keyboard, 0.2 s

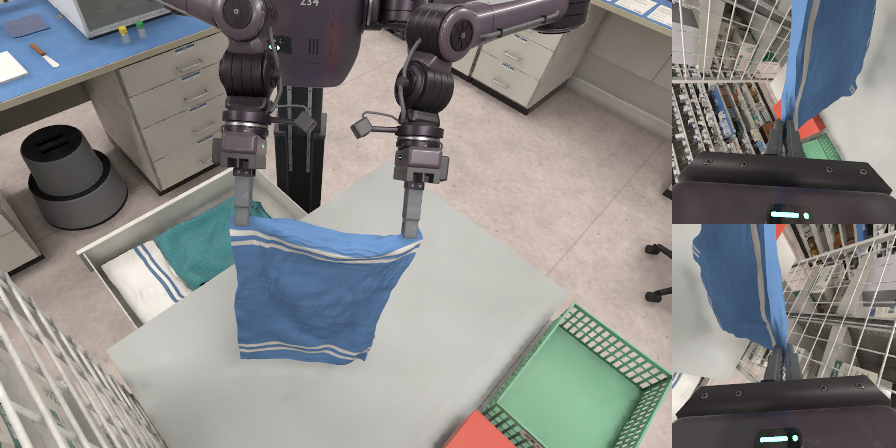R -104 507 396, -2 71 -71, -2 -71 -71, 4. L 146 509 387, -3 71 -70, 2 71 71, 4. Base. Camera 1816, 5 79 61, 100 -7 0

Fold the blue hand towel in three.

R> x4 L> x4
